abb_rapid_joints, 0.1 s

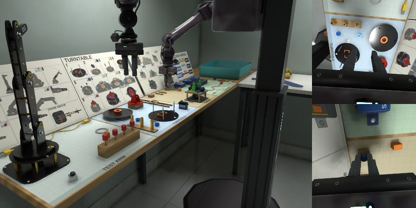R joints 77 29 -116 69 -55 0 42, 526 -214 35, 1 0 -100, -100 0 -1, 15. L joints 111 74 -124 119 -75 -2 43, 383 333 214, -1 0 -100, 100 0 -1, 34. Torso joints 831. Base. Camera -246 1094 387, 53 -79 -30, -84 -55 -1
T_ROB_R: MoveAbsJ [77.0,29.4,-116.2,68.8,-55.3,0.0,42.0], vmax, fine, tool0;
T_ROB_R: g_MoveTo 14.7;
T_ROB_L: MoveAbsJ [110.5,73.7,-124.2,118.6,-74.8,-1.7,42.8], vmax, fine, tool0;
T_ROB_L: g_MoveTo 34.0;
Set_torso [830.7];
Set_base [0.0,0.0,0.0];

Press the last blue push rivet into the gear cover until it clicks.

T_ROB_R: MoveAbsJ [79.9,31.2,-116.1,73.0,-57.2,-0.1,43.7], vmax, fine, tool0;
T_ROB_R: g_MoveTo 0.0;
T_ROB_L: MoveAbsJ [110.3,73.6,-124.4,118.5,-74.4,-2.0,42.7], vmax, fine, tool0;
Set_torso [833.1];
Set_base [-0.1,-0.1,0.0];
